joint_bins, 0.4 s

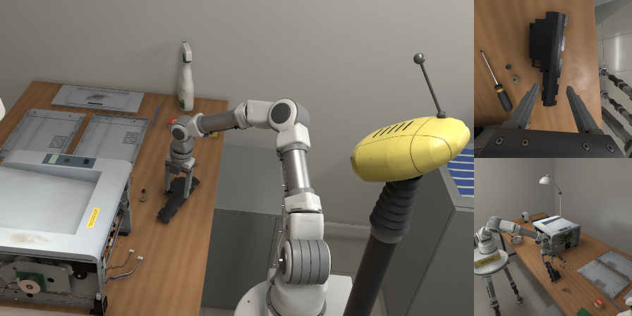R joints -97 -54 -128 89 -46 56 -90, 381 -426 78, 7 -2 -100, -94 32 -7, 56. Torso joints 218. Camera 206 837 1180, 0 -80 -60, -99 -6 8

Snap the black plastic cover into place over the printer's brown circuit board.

126 126 130 126 125 134 131 179 127
